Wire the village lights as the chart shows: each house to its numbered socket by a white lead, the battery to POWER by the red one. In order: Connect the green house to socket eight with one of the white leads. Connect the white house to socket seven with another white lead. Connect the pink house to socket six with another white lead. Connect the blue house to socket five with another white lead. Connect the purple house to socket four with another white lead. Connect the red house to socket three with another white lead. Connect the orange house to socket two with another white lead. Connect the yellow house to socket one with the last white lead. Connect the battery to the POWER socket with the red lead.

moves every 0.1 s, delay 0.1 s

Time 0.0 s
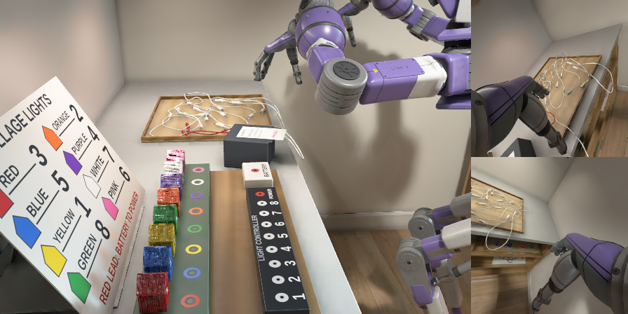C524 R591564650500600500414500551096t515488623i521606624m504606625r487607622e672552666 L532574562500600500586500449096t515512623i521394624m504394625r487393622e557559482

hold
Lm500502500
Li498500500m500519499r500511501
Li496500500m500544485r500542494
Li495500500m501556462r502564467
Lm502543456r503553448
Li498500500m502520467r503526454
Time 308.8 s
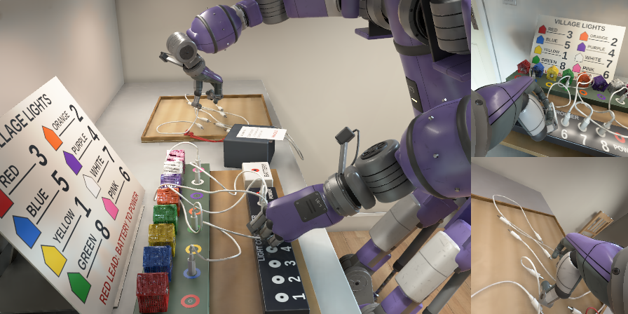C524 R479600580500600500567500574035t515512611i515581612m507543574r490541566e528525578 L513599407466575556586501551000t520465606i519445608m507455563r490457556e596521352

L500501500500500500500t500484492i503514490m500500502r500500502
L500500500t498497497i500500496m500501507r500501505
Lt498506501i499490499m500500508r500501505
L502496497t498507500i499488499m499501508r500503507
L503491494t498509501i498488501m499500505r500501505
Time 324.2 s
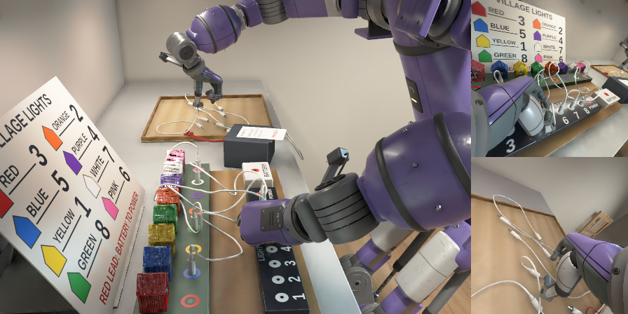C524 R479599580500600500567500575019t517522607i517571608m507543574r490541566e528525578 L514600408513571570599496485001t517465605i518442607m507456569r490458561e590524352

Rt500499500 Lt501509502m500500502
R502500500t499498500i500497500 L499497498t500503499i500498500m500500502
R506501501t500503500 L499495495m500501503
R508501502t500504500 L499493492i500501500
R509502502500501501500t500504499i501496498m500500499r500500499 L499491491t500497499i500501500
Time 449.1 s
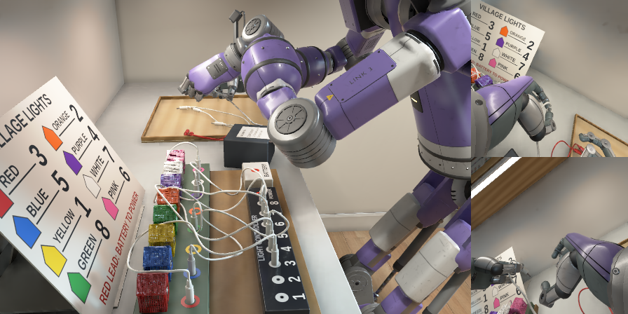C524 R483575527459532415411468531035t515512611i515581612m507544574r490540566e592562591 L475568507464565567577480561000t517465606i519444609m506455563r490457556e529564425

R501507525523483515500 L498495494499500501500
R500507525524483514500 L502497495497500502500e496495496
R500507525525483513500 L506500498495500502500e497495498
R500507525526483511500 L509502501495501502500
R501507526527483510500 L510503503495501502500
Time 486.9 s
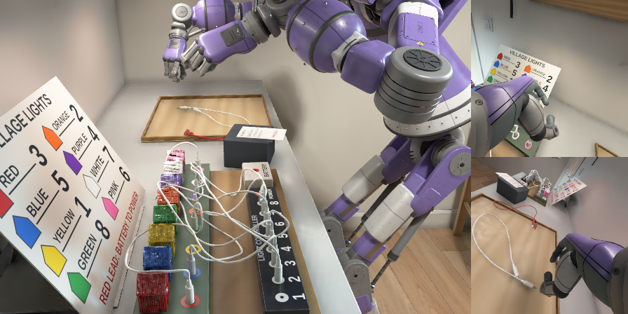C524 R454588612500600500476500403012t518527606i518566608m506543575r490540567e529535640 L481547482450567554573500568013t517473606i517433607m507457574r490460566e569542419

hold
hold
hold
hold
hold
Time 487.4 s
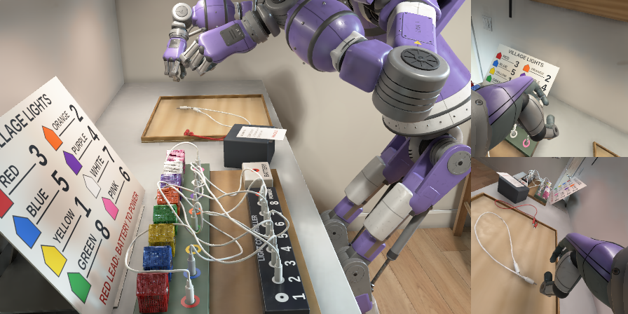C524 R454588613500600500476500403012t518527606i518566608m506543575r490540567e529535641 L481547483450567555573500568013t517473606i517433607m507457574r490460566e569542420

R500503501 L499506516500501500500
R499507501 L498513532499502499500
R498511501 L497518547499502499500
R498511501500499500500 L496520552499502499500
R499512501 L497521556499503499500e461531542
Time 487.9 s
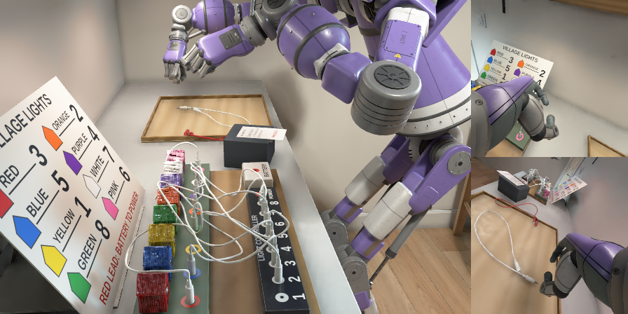C524 R454590613500600500476500403012t518527606i518566608m506543575r490540567e528536640 L480552494452568555575500566013t517473606i517433607m507457574r490460566e559551427

R499513501 L497521556498503499500e466526543
R499513501 L497522555e470523545
R499512500 L497522555499502499500e475521545
R499511500 L497520549499503499500e480517541
R499508500 L498515541e485512534
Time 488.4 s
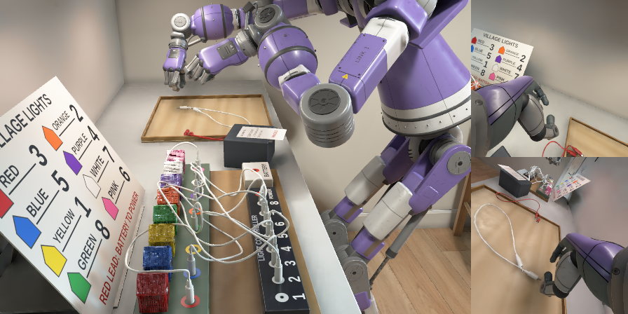C524 R453597614500600500477500403012t518527606i518566608m506543575r490540567e527539637 L478564526456570555578500563013t517473606i517433607m507457574r490460566e540567454

R499505500 L499509523
L500503510500501500500
R500500500
L500500499
hold
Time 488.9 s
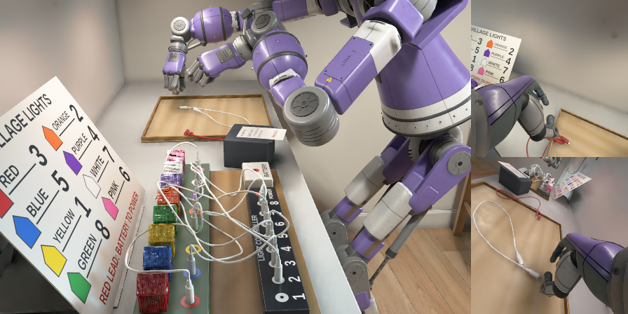C524 R453599614500600500477500403012t518527606i518566608m506543575r490540567e526539636 L478567534457571556579500561013t517473606i517433607m507457574r490460566e538568459

hold
hold
R501514499
R502528499500499501500
R503535499500498501500
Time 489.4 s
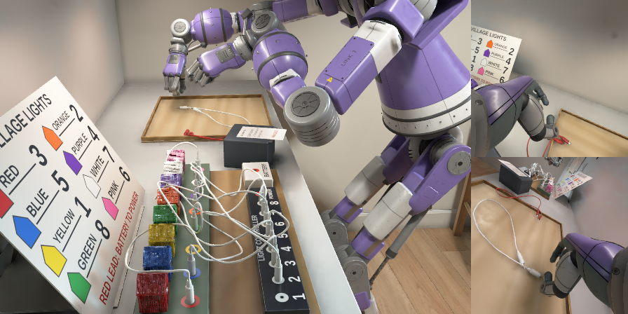C524 R453603614500600500477500403012t518527606i518566608m506543575r490540567e526540636 L478567534457571556579500561013t517473606i517433607m507457574r490460566e538568459

R502529500
R501520500
R500512500
R500505500
hold
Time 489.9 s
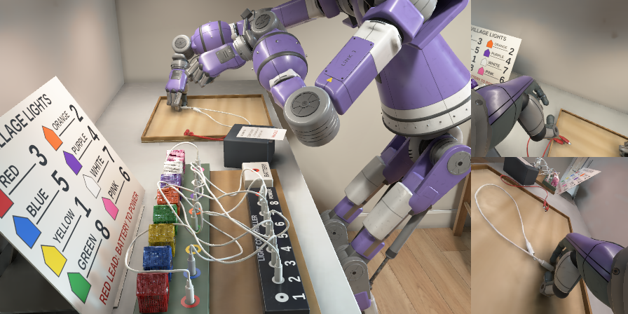C524 R454614614499600500479499402012t518527606i518566607m506543575r490540567e525546631 L478567534457571556579500561013t517473606i517433607m507457574r490460566e538568459

hold
hold
Rt500504500i500496500
Rt500505500
Ri501496500
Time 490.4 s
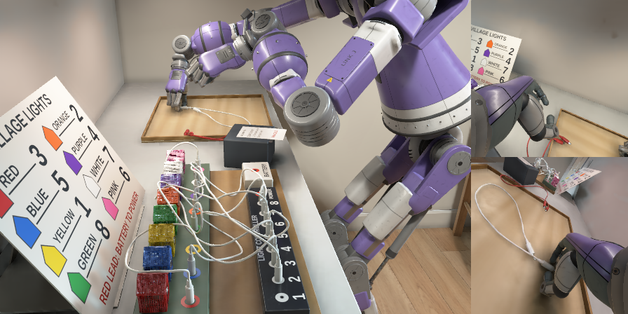C524 R454614614499600500479500402010t518529606i518565607m506543575r490540567e525546632 L478567534457571556579500561013t517473606i517433607m507457574r490460566e538568459

Rt500503500i501496500
Ri501496501
Ri500496501
Rt500502500i500496500
Rt500503500i500495500
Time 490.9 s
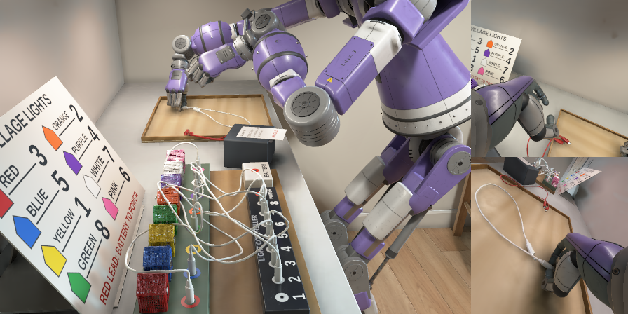C524 R454614614499600500479500402002t518533606i519558608m506543574r490540567e525546632 L478567534457571556579500561013t517473606i517433607m507457574r490460566e538568459

Rt500504500i500495500
Rt500501499i500499499r500500499
Rt501509495i502492495m500500498r500500497
Rt502517489i503485489m500500497
Rt503519488i504482488m500500497r500500497
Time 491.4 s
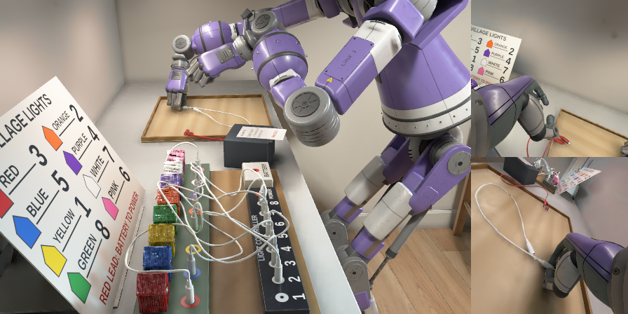C524 R454614614499600500479500402000t518536605i520556607m506543573r490540564e525546632 L478567534457571556579500561013t517473606i517433607m507457574r490460566e538568459

Rm500500497r500500497
Rt502518490i503482488m500500497
Rm500500497r500500497
Rm500500497r500500497
hold
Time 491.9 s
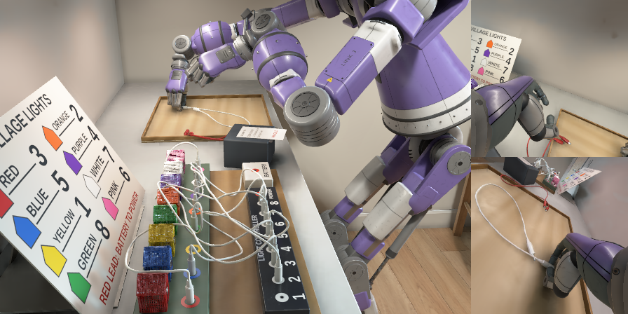C524 R454614614499600500479500402000t517537604i519556607m506543568r490540560e525546632 L478567534457571556579500561013t517473606i517433607m507457574r490460566e538568459

Rt503518490i504481487m500500497r500501497
hold
R500493500m500500497r500501498 L499500504501499499500
R500479500 L498499510503498497500
R500468497500505498500m500501498r500501499 L496498516504496495500
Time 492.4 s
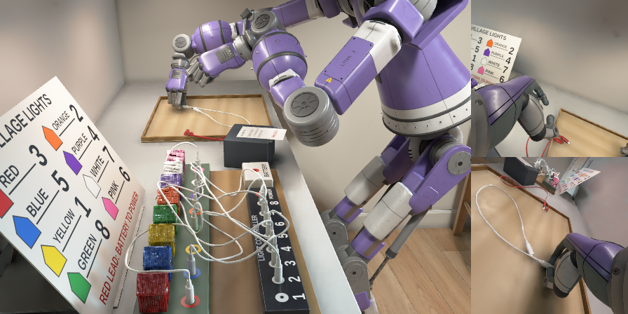C524 R454612614499600500479500402000t517537605i519555607m506543565r490542557e525546632 L478567535457571556579499562013t517473606i517433607m507457574r490460566e538569459

R501465491498514495500 L495498521505495494500
R501472486496523492500 L495498525506495493500
R501480484494529489500 L494498527506494493500e487499534
R502487483492530488500 L494497528505493494500e486496535
R502489482490531487500 L494497529504492495500
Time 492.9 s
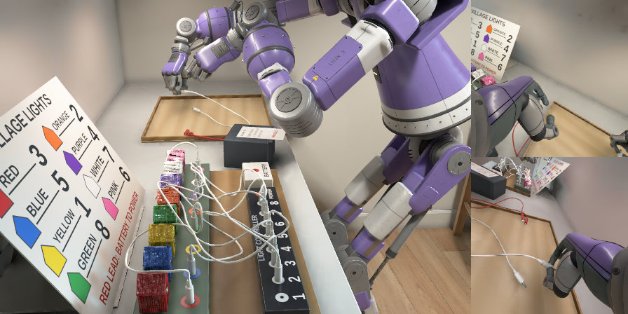C524 R455598608511599493447500415000t517537605i519555607m506544563r490542556e531540641 L475566547460570559571484568013t517473606i517433607m507457574r490460566e533570474

R503490483487530487500 L495497529502492496500
R503489483485528487500 L495497529501492497500
R503489484482527488500 L495496529501491498500
R503490484480526489500 L495497530501490499500e491487535
R504491484478524490500e516501512 L496497530500489500500e489481532
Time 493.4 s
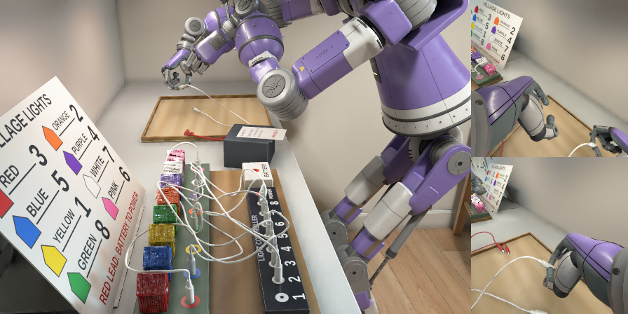C524 R456592597521589459412499452000t517537605i519555608m506544563r490542556e537539647 L472565562455570556559477577013t517473606i517433607m507457574r490460566e527567493

R504491484476522492500e514492512 L496497529499489502500e490478531
R505492485473522493500e515492512 L495499529499489503500e492478530
R505492486472521494500e517500510 L493503527499490503500e494479527
R506494485471518496500e517510507 L490508522499493503500e495483520
R505494485471517499500e519521504 L487512516e495487511
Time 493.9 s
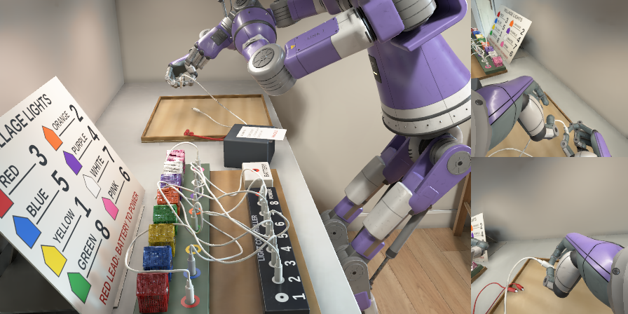C524 R458586588508558419401499490000t517537605i519555608m506544563r490542556e545538653 L469565577443569545544480587013t517473606i517433607m507457574r490460566e523556509

R505496485472516500500 L486515511e495489505
R505496486474514500500 L488513509e495489503
R503496491481510501500 L492509506e496491501
R501498496490505501500
hold
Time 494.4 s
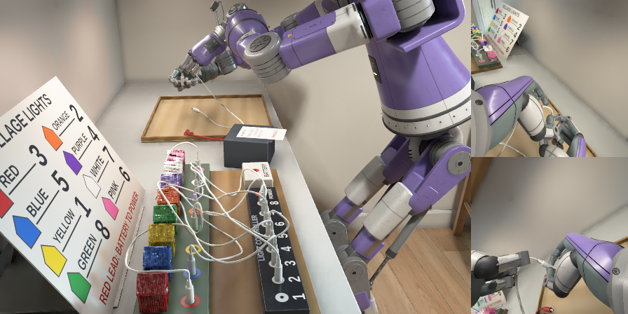C524 R460583581487521403401500514000t517537605i519555607m506544563r490542556e555552652 L463571581442568544544481588013t517473606i517433607m507457574r490460566e520550513

Rt504518491i505481486m500501499r500501500
hold
hold
hold
hold
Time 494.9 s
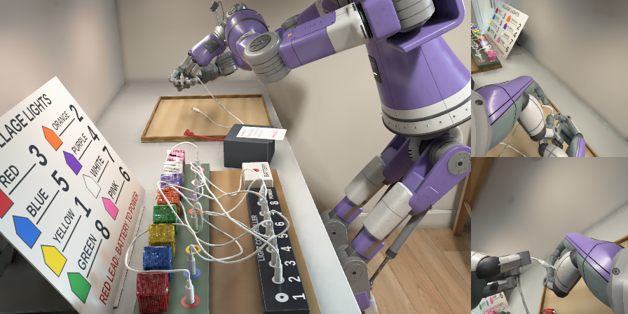C524 R460583581486520403401500514000t518537605i519555608m506545562r490543556e555553652 L463571581442568544544481588013t517473606i517433607m507457574r490460566e520550513

R501500499
hold
hold
hold
L495513502501499502500e499498499
L490525504501498505500e499496500
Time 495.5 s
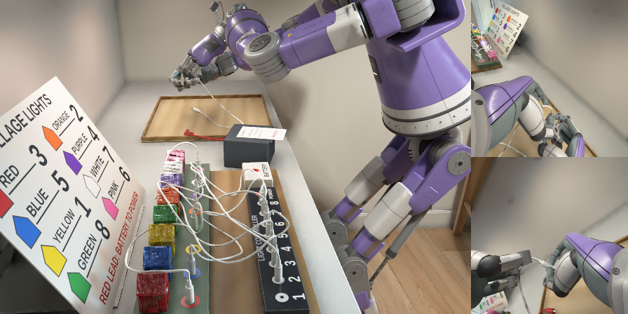C524 R460582581486520403401500514000t518537605i519555608m506545562r490543556e556553652 L462572582441568544544481588013t517473606i517433607m507457574r490460566e520550513

L490525503e499496501
Rt503517491i505481485 L493515502e499497501
Le499498500
L499502500m499499500
hold
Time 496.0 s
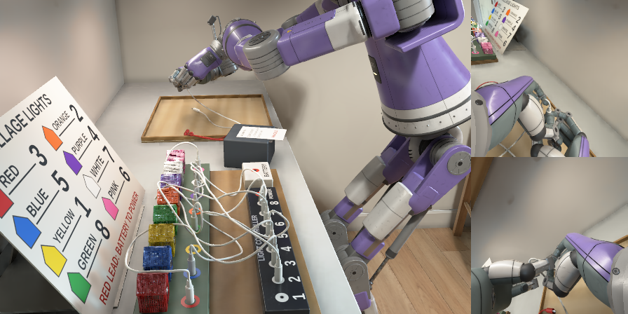C524 R460583581486520403401500514000t518537605i519555608m506545562r490543556e556554652 L459579583438565543543482588013t517473606i517433607m507457574r490460566e520548514

Lm499499501
Lm500500501
Lt500499500i500501500
Lt500495500i500505500
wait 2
Li500505500
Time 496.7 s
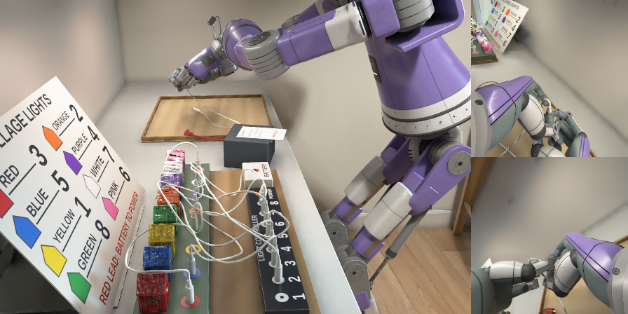C524 R460583581486520403401500514000t518537605i519555608m506545562r490543556e556553652 L459580583438565543543482588008t517470606i518436608m506456574r490460566e520548514

Lt500499500
Lt500499500i500505500
Lt500497500i500505500
Lt500498500i500505500
Lt501502500i501505500
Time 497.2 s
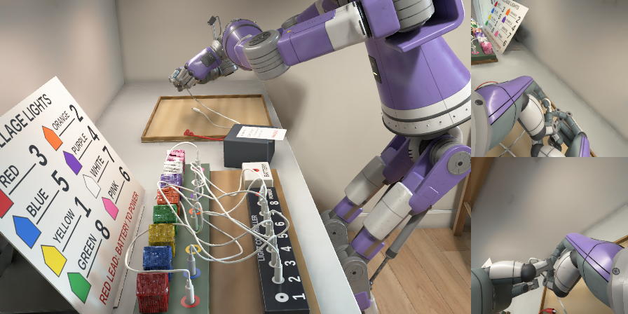C524 R460583581486520403401500514000t518537605i519555608m506545562r490543556e556553652 L459580583438565543543482588002t517467606i518443608m506456574r490460566e520548514

Lt500499499i500502499
Lt501490495i502510494m500500498r500500498
Lt502481490i503516488m500500497r500500497
Lt503478487i505519486m500500497
Ri505481484 Lm500500497r500500497
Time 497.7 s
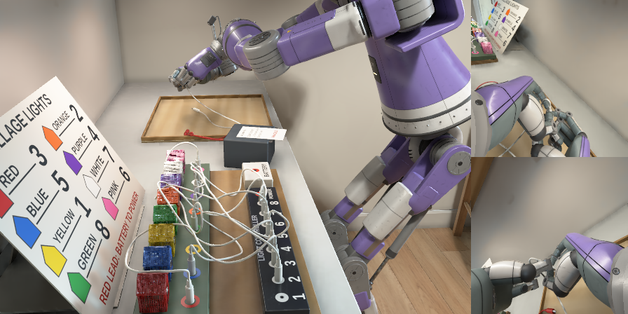C524 R460583581486520403401500514000t518537605i519555608m506545562r490543556e556553652 L459580583438565543543482588001t517466606i519444608m506456573r490460565e520548514

Li504520486m500500497r500500497
Lt503478487i505520485m500500497
Lm500500497r500500497
hold
Lt503478486i505521485m500500497r500499497
hold
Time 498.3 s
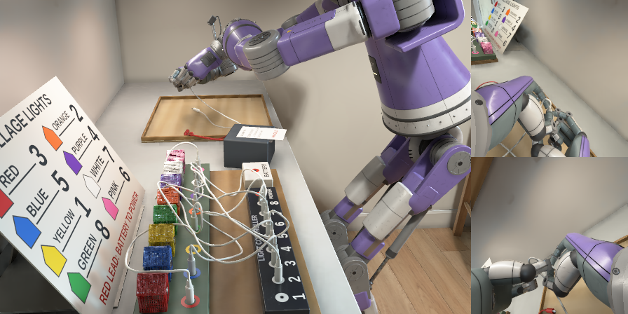C524 R460583581486520403401500514000t518537605i519555608m506545562r490543556e556553652 L459580583438565544543482588000t517465606i519444609m506456567r490460559e520548514

Rt502511495i503486490 Lm500500497r500499498
Rt501503499i501496498
Rt500499500i500501500 Lt503477486i505521484m500499498r500499498
Rt500499500
Rt500498499i500502499
Rt500498500i500502499
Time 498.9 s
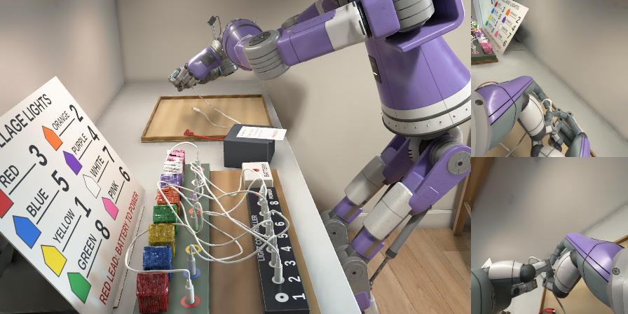C524 R460583581486520403401500514001t518535606i519558608m506545562r490543556e556553652 L459580583438565543543482588000t517465607i519444609m506455563r490458556e520548514

Rt500493500i499508499m500499503r500499502
Rt499487501i498514500m500499506r500498506
Rt497485502i497517500r500497507
Rt497486507i497516505m500500506r500498506
Rt498490505m500500506r500499504
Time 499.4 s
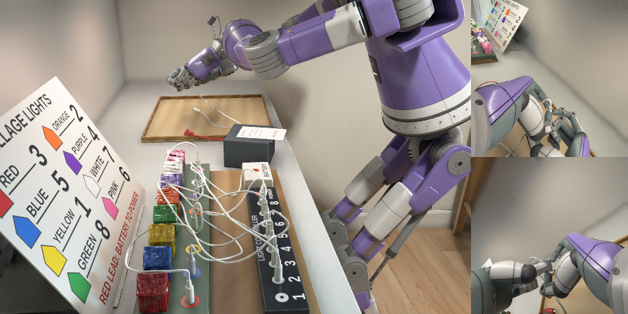C524 R460582581486520403401500514020t517523606i517571607m506544567r490541561e556553652 L459580583438565543543482588000t515465606i519444610m506455563r490458556e520548514

Rt500494503m500499505r500500503
Rt500497500
hold
Rm500500501
hold
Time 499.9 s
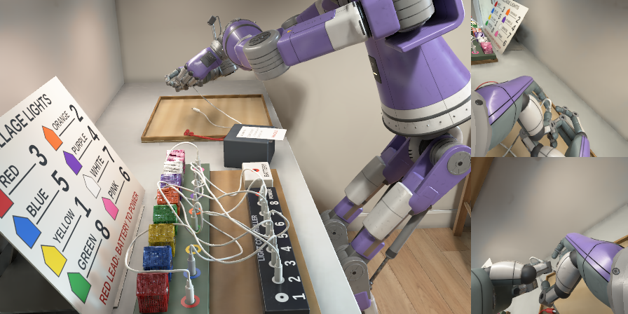C524 R460583581486520403401500514034t515513611i515581612m506543574r490540566e556553652 L459580583438565543543482588000t514464606i519444610m506455563r490458556e520548514

hold
L500499500
R501499506 L500498499
R503498523501499501500 L499496495
R505498537506497502500 L499494490
R505500534516492504500 L499492487
R503501523525487507500 L499491484
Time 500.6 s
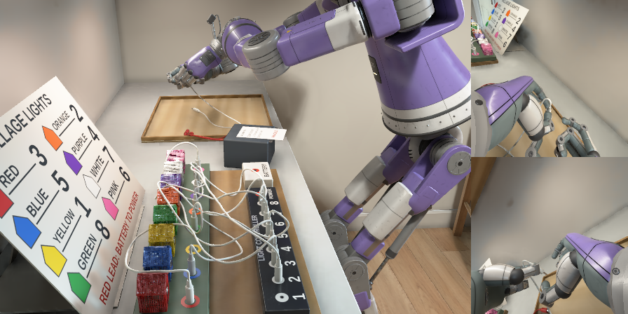C524 R461582591489525404401497511034t515513611i515581612m506543574r490540566e557547655 L459578580438565544543482588000t514464606i519444610m506455563r490458556e519548510

R502503516529485508500 L500492480498499499500
R502504513530485508500 L503493479496499499500e494494483
R502504512530485508500 L505494479495499499500e493489483
R502504511529486508500 L505495478494499500500e493487483
R502505511529486508500 L506496477494498499500e495491484
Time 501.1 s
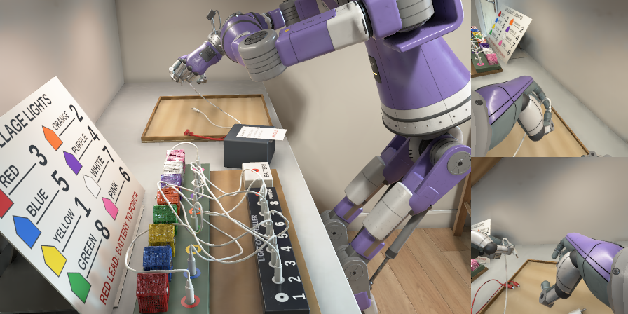C524 R463585599504565424402486483034t515513611i515581612m506543574r490540566e553537657 L460574571438568540542485590000t514464606i519444610m506455563r490458556e516546503

R503506510530485508500 L506496478494498499500
R503505509530485508500 L506496478494498499500
R503505509530485508500 L505496478494498499500
R504506509530485508500 L505497480495499499500
R504511509528486508500 L505497482496499499500
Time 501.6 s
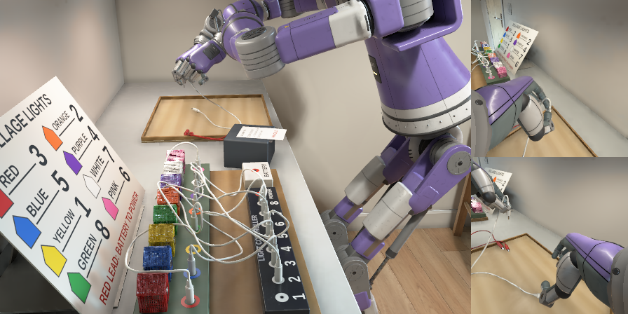C524 R464589606506595468413489452034t515513611i515581612m506543574r490540566e550530657 L463572559438572531539494592000t514464606i519444610m506455563r490458556e515544495

R501522508520490506500 L504497486496499500500
R499528507512493503500 L503498489497499500500
R499521504505497501500 L501499494498499500500
hold
hold
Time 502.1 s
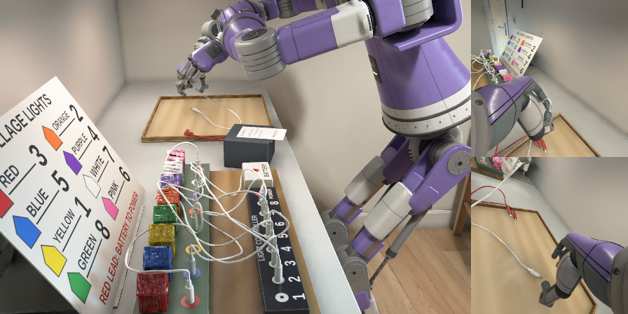C524 R465599610500600499423500437034t515513611i515581612m506543574r490540566e547531656 L465571552438574526538500593000t514464606i519444610m506455563r490458556e514543491

hold
hold
R501514499501501500500t501504495i501497495
R501528498501502500500t502509495i502491495
R501534497t502511496i502489496
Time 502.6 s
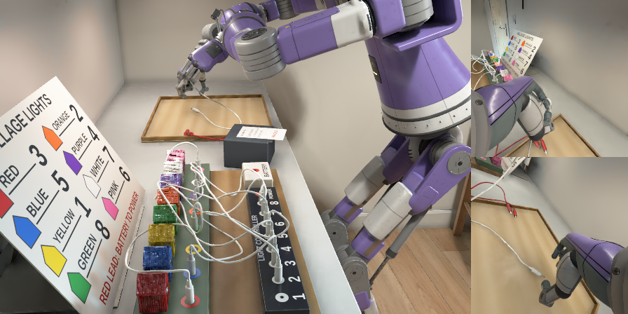C524 R465603610500600500422500438031t516515609i515579610m506543574r490540566e547531656 L465571552438574525538500593000t514464606i519444610m506455563r490458556e514543491

R500530498500501500500t501511499i501490500
R500521499500501500500t500502500i500495500
R500512500i500496500
R500504500t500498500i500498500
Rt500501500
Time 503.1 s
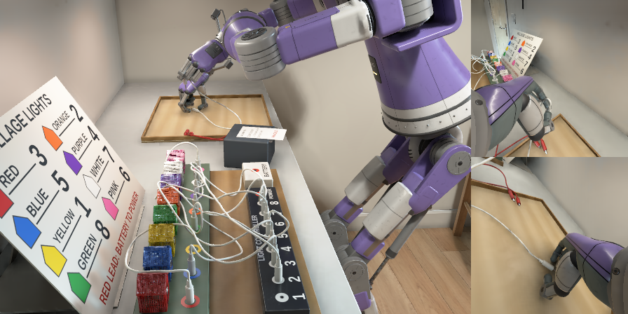C524 R465614609500600500421500439017t517523607i517568607m506543574r490540566e545536653 L465571552438574525538500593000t514464606i519444610m506455563r490458556e514543491

Rt501504500
Rt501504499i501496499
Rt501511496i502489495m500500497r500500498
Rt501516493i503484492r500500497
Rt501515494i502486493m500500497
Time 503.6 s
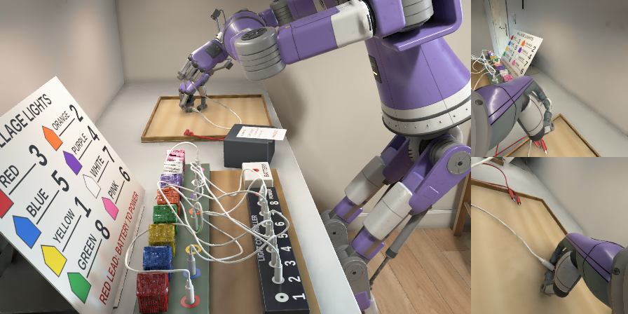C524 R465614610500600500421500439002t518533603i519557603m506543572r490540564e545537653 L465571552438574525538500593000t514464606i519444610m506455563r490458556e514543491

Rt502514494i502488495m500500497r500500497
Rt502514494i502487495m500500497r500500497
Rt502516492i503486494m500500497
Rt501517490i502484491m500500497r500500497
Rt502518489i503482489m500500497
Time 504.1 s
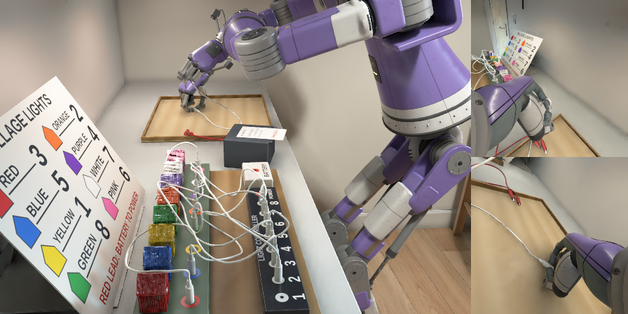C524 R465614609500600500421500439000t518536605i519556606m506543568r490540560e545537653 L465571552438574525538500593000t514464606i519444610m506455563r490458556e514543491

Ri504482489m500500497r500501497
R500499500m500500497 L500499500
R500490500 L500494499
R500478500i504482487m500501498r500501499 L500487498e495486497
R501461500 L501481497e493475495
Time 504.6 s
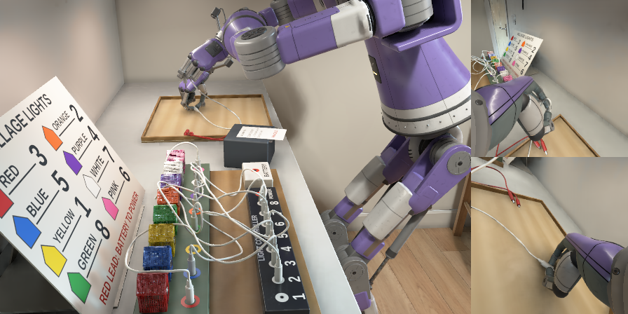C524 R465610609500600500421500439000t519536606i519556607m507544564r490542557e546535654 L465569551438574525538500593000t514464606i519444610m506455563r490458556e514541490

R502449501 L502477495500501500500e493472492
R501441502r500501499 L503474492501504500500e496478485
R502441503 L505475488502505500500e498484479
R502441504 L505475485502506500500
R502443505 L505476485502507500500
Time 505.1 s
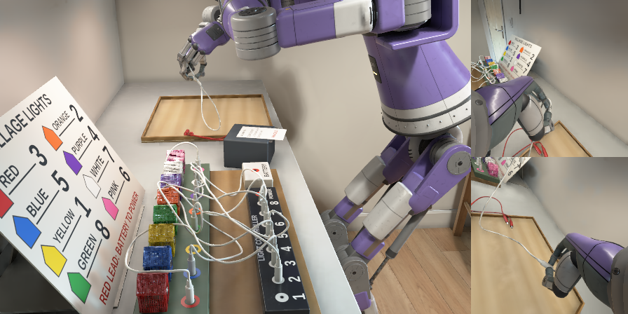C524 R466584610500600500421500439000t519536606i519556607m506544563r490543556e550527658 L466557548439573530542498591000t514464606i519444610m506455563r490458556e512532485

R501442506 L505476485502507501500
R500442508 L506476484502507501500
R500441509 L505476485502507501500e504488474
R500443510t501517489i504482486m500501500e496484499 L505478486502506500500e505488477
R499449509 L504482488502505500500e505491481
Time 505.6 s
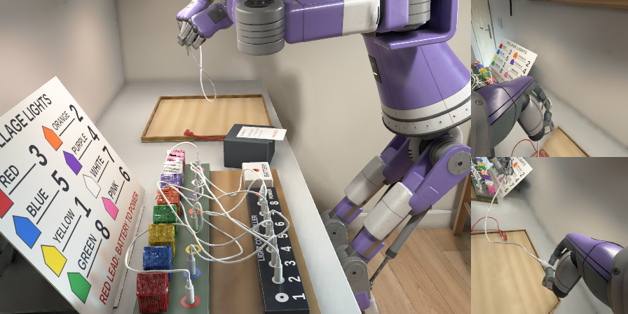C524 R467552615500600500421500439000t519536605i519556607m506545563r490543556e551518659 L469544539443571541554496584000t514464606i519444610m506455563r490458556e514525469

R499457508 L503485491502504500500
R500477505 L502493495501503500500
hold
hold
hold
